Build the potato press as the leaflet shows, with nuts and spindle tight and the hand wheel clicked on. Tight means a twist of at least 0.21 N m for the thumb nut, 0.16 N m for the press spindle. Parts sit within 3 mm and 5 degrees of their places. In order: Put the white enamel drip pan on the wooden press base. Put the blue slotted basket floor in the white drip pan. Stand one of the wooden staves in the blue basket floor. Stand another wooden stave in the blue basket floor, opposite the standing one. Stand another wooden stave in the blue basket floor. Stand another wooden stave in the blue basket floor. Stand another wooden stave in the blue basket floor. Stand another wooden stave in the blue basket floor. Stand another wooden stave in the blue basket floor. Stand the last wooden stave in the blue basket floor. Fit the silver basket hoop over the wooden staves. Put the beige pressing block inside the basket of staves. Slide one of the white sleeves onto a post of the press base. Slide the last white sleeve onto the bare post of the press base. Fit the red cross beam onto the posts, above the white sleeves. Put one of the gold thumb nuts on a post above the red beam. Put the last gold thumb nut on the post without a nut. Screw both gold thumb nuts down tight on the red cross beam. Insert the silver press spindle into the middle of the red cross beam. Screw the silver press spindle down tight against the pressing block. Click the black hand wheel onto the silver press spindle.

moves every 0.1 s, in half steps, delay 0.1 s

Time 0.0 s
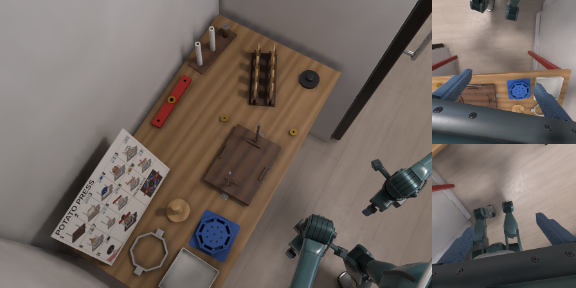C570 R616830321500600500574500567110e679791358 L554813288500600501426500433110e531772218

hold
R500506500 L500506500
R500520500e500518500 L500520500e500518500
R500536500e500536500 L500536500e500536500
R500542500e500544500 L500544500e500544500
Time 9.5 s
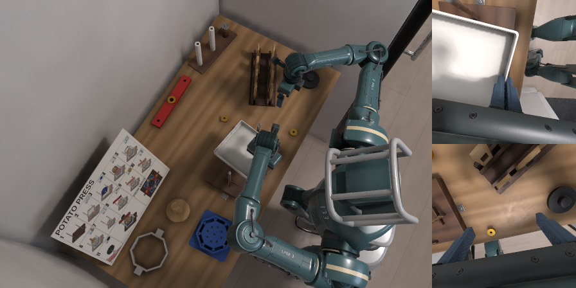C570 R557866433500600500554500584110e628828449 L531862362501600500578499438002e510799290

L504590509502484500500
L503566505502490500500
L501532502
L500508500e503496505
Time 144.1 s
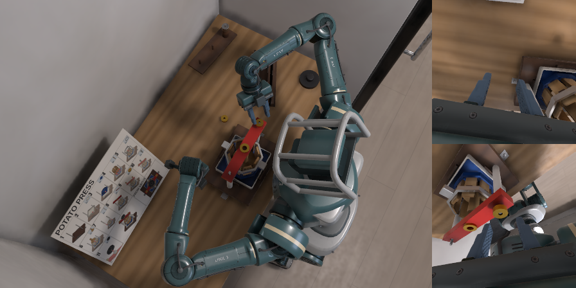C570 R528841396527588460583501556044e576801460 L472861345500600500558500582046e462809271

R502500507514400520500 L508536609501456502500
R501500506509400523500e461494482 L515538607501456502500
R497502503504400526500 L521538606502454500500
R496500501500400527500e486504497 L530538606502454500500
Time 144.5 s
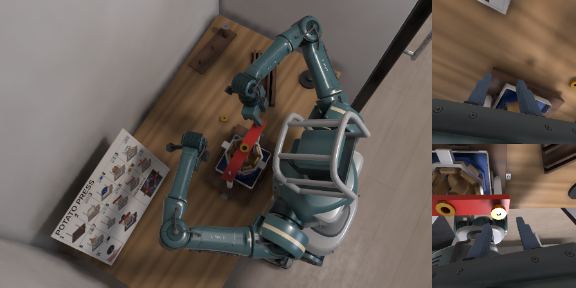C570 R529841397530595493521500598044e564797455 L473869369500600499528501596046e460809296

R494500499496400526500 L536538604502454500500
R495500497490400522500e502518509 L543538601501456502500
R495502495487404519500 L546536598500456502500
R497508495488424516500 L546532591500458500500
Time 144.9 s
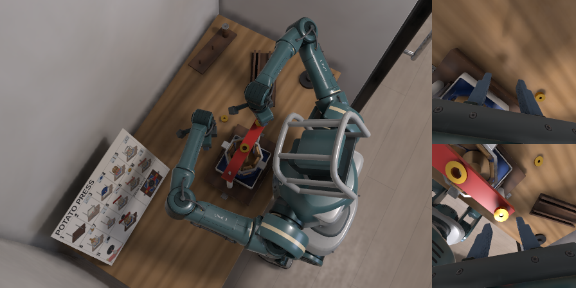C570 R528840397510599506447500585044e562800455 L481878392500600500493500600046e464813319

R497518495492446508500e493548513 L543530585502462500500
R497516497495468505500e480554505 L543532585502462500500
Re487534503 L545534587502460500500
L539534575502466500500
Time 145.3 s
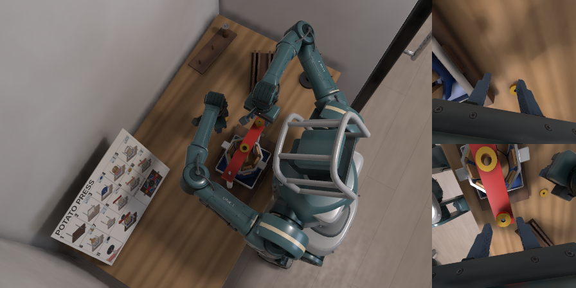C570 R527843396500600501416500554044e561810458 L491885411500600499464501593046e475818339

R502500499500500500500 L527536550502476500500
R500500498 L512528526502488500500
L504512509500496500500
hold
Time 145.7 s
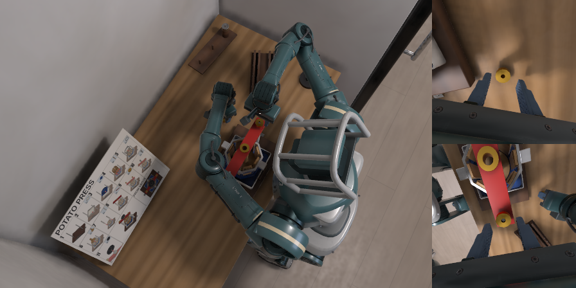C570 R527843396500600501415500553044e561811458 L497892423500600500447500585046e485824350

L500500500
hold
L499508498
L499520494
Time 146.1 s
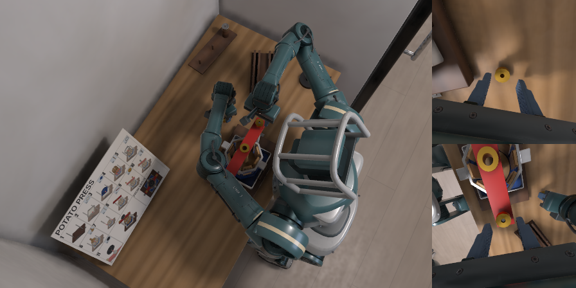C570 R527843396500600501415500553044e561811458 L497893423500600500446500584046e486825350

L500528492502502500500
L499532496
L500526498500500500500
L502512500500500500494
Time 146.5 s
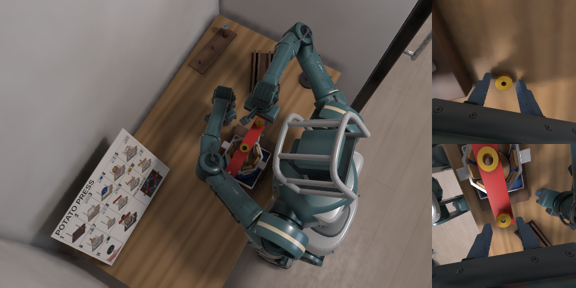C570 R527843395500600501415500553044e561811458 L497899422500600501447499585046e485827349

hold
L500498500500500500494
hold
L500500500500500500494
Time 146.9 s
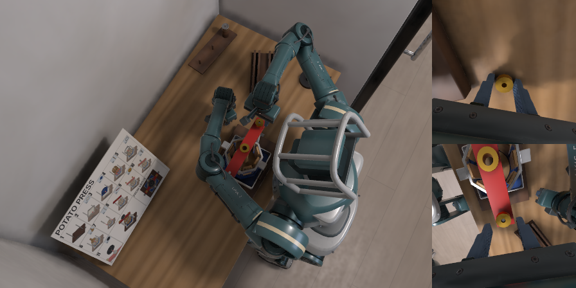C570 R527843396500600501415500553044e561811458 L497900422500600501447499585034e485828349

L500500500
L500500500500500500494
hold
L500500500500500500494
L500486500
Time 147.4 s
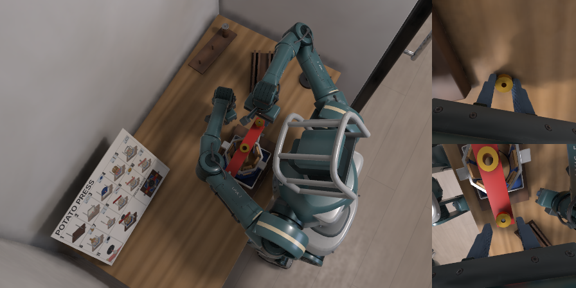C570 R527843396500600501415500553044e561811458 L497900422500600501447499585029e485828349

L500466500
L500438502
L500412500
L493396494500498500500
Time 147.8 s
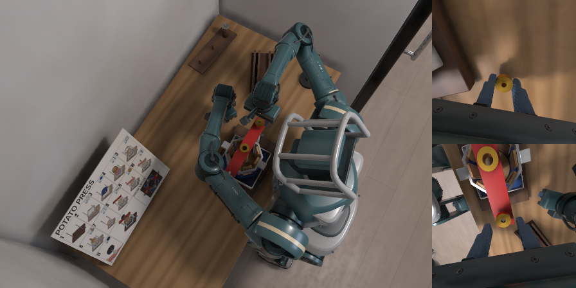C570 R527843396500600501415500553044e561811458 L497892422500600501447499585029e484824349

L486392482498496500500
L470406462498490500500
L456430438500484500500
L452448416500478498500
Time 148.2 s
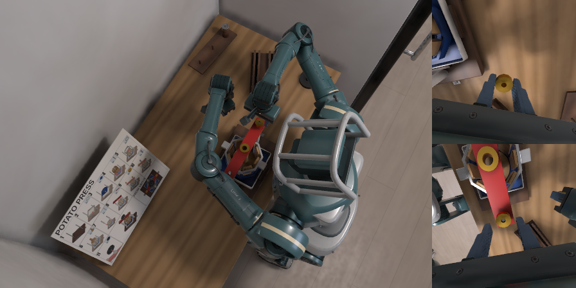C570 R527843396500600501415500553044e561811458 L494870418500600500444500583029e481811344

L462456404499474498500e449456407
L485458400498472500500
L511458398498472501500
L525460397498472500500
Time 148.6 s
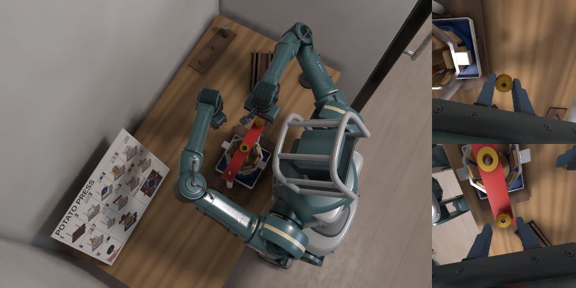C570 R527843396500600501415500553044e561811458 L486859398500600501429499570029e470802324

L531460398498472500500
L531462405498474500500e497458419
L532464413498476500500e528418418
L531464417499476498500e566384417
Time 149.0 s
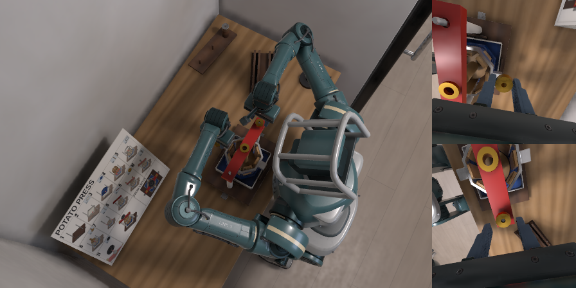C570 R527843396500600501415500553044e561811458 L492850375499600501416499554029e467793305

L532462413500474498500e588382408
L532464411500474500500e590406409
L523482430498480500500e572442433
L515500454498488500500e549468460
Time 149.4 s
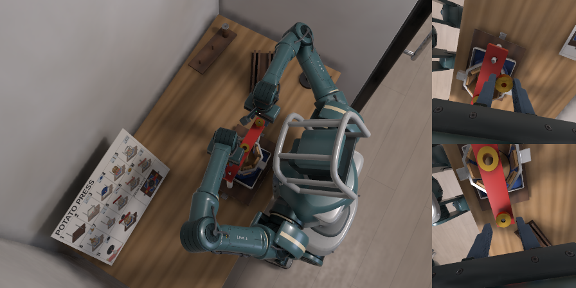C570 R527843395500600501415500553044e561811458 L499843356499600501407499538029e484769285

L507506479e523486483
L501502494500498500500e507494496
hold
hold
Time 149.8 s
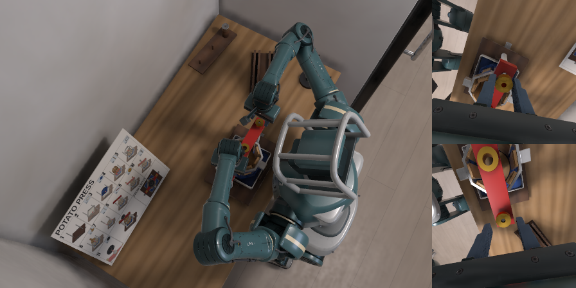C570 R527843396500600501415500553044e561811458 L501843350500600500405500532029e490765279

L502508500
L502516500
L500518500e504496507
L500514502e507494506
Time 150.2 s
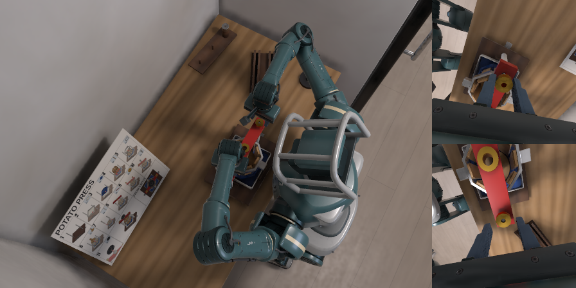C570 R527843396500600501415500553044e561811458 L502845350500600500405500532029e490765280

hold
L500502500
hold
hold
R500512500498500500500 L500506500500500500490
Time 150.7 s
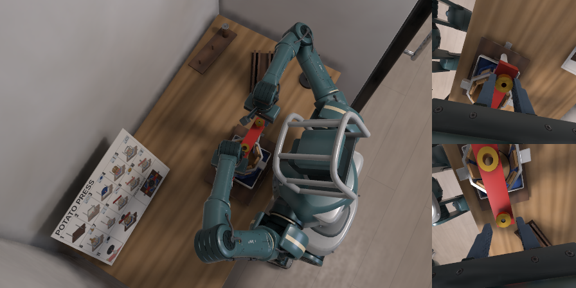C570 R527843396500600501415500553044e561811458 L502847350500600500405500532029e491764281

R500524498 L500512500
R500530500498500501500 L500514500
R500528500 L500510500e505496505
R500518500 L500506500
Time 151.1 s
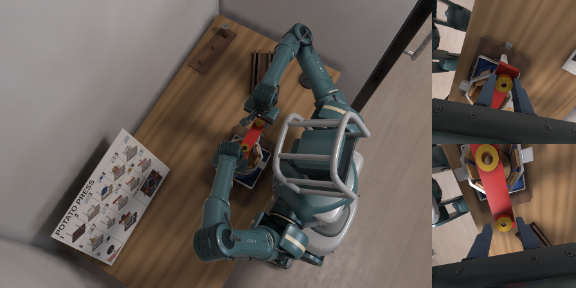C570 R527847395500600500415500553044e561814459 L502849350500600500405500532029e490764282

R500506500500500500476
hold
hold
hold
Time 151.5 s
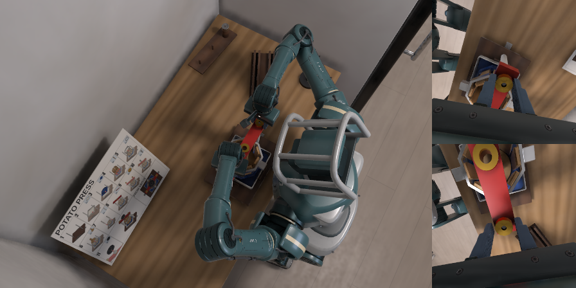C570 R527850395500600500415500553033e562815459 L502849350500600500405500532029e491764282

hold
hold
R500500500500508500492
R500500500500548500500
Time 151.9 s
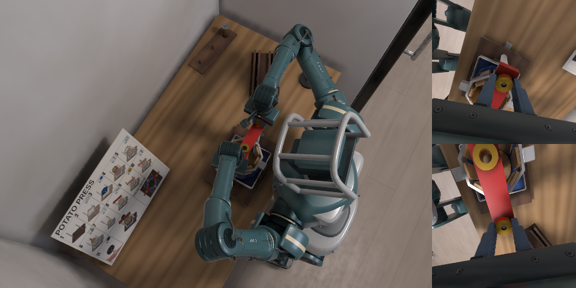C570 R527850395500600500415500553027e562815459 L502849350500600500405500532029e491764282

R500500500498592500500 L500506502500508500500
R500500500498612500500e515474499 L500506502500548500500
R498500500499614498500 L500506502500592500500
R498500500498614500500 L500506502500612500500
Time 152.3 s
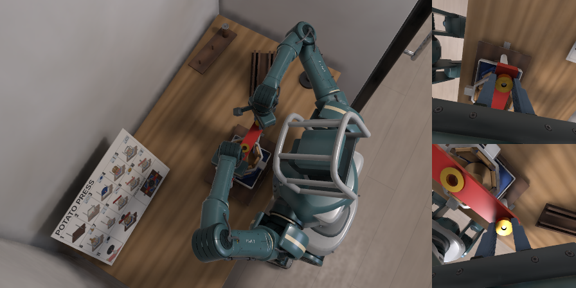C570 R527850395500600500468500595027e563812459 L502849350500600500416500554029e489765282

R498500500498614500500e513474497 L500506502500614500500
R498500500498614500500 L501504502500616500500
R498500500498614500500 L501504502500616500500
R500500500498616500500e515474497 L502504500500616498500e467536500
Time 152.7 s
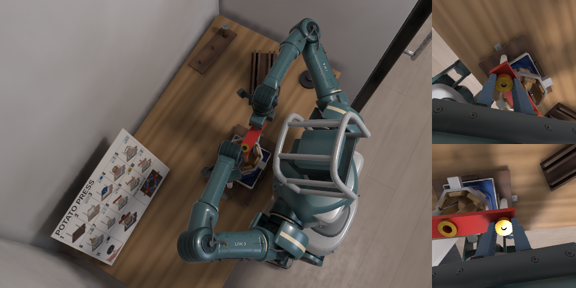C570 R527850395500600500551500586027e566806459 L502849350499600500487500599029e480774281

R500500500498616500500 L502504500500616498500
R500500500498616500500 L502504500500616500500
R500500500500616500500e514474495 L502504500500618500500
R500500500500614500500 L502504500500618498500
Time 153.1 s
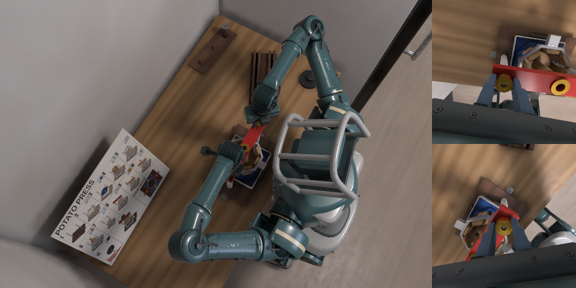C570 R527850395500600500599500516027e569801458 L502849350499600501567500574029e473782282

R500500500500614502500e516472494 L502504500500616498500e478534505
R500500500500614500500 L500504500500616500500
R500500498500614500500 L500504500500616500500
R500502498500616500500e515472491 L500504500500616500500
